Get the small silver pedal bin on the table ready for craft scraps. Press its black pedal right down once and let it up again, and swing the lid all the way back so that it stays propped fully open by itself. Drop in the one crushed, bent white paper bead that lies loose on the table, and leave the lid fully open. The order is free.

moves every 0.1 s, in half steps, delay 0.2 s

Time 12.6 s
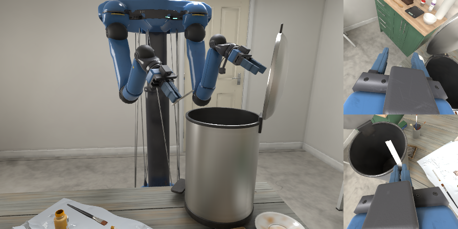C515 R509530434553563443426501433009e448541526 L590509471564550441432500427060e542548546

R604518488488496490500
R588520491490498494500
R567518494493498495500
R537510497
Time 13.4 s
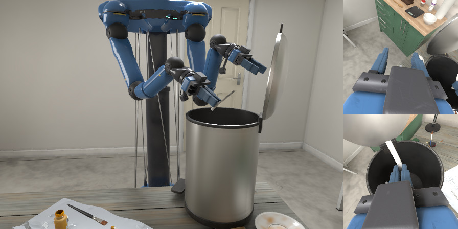C515 R540534431560550438428500430009e460536526 L590509471564550441432500427060e542548546

hold
R500500500500500500540
R500500500500500500540
R498500501500500500540
R498498501500500500540
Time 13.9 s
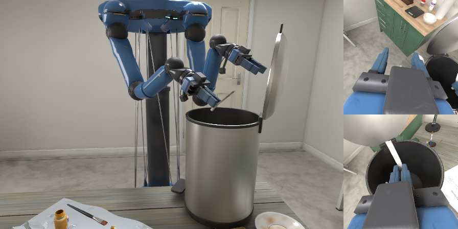C515 R540534431560550438428500430009e460536526 L590509471564550441432500427060e542548546

R500500500500500500539
R500500500
hold
hold
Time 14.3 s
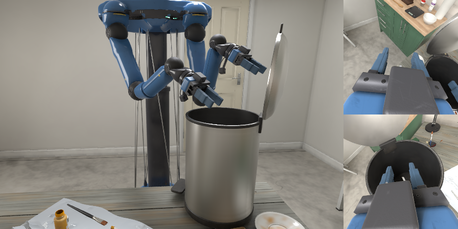C515 R539534431560550438428500430050e459536526 L590509471564550441432500427060e542548546

R489494510
R471488526496500497500
R452482543495500496500
R442478553495500496500
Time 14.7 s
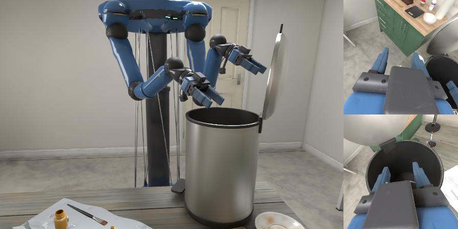C515 R539534432560550438428500430060e459537527 L590509471564550441432500427060e542548546

R439476556493500495500
R438478555493500495500
R446480548495500496500
R459484537497500495500
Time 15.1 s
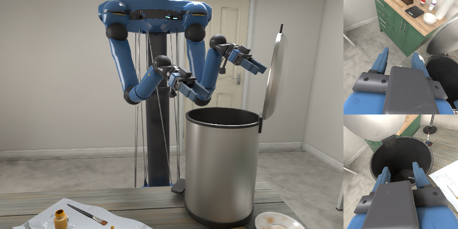C515 R526529443562545436428500430060e450545536 L590509471564550441432500427060e542548546

R474490525
R489496510
hold
hold
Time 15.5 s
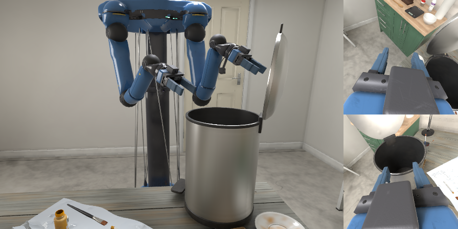C515 R517526452564541435428500430060e444549544 L590509471564550441432500427060e542548546

hold
hold
hold
hold
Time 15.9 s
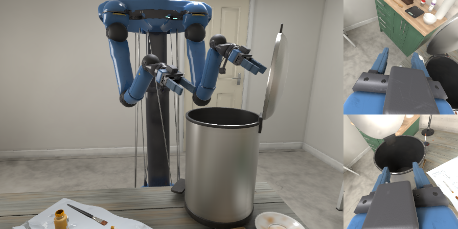C515 R517526451564541435428500430060e444549543 L590509471564550441432500427060e542548546

hold
hold
hold
hold
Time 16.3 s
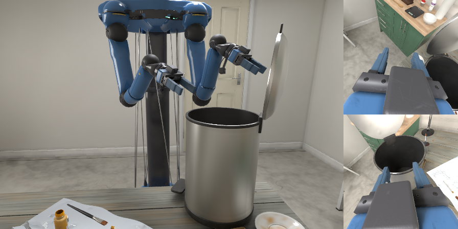C515 R517526451564541435428500430060e444549543 L590509471564550441432500427060e542548546

hold
hold
hold
hold
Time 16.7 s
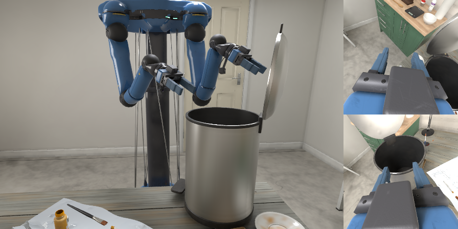C515 R517526451564541435428500430060e444549543 L590509471564550441432500427060e542548546

done
